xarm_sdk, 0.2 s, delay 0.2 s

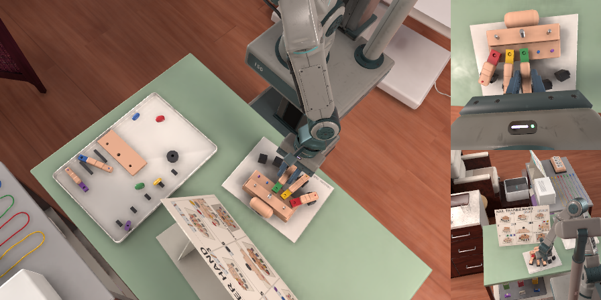R 370 228 898, 33 4 -94, 12 -99 0, 23. Base. Camera 797 329 1904, -33 -24 -91, -71 70 7
arm.set_servo_cartesian([370.2, 227.7, 898.0, -179.9, -19.3, 6.6])
arm.set_gripper_position(180)
base.move(0.0, 0.0, 0.0)

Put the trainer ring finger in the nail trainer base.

arm.set_servo_cartesian([371.4, 226.6, 915.7, -179.9, -19.3, 6.4])
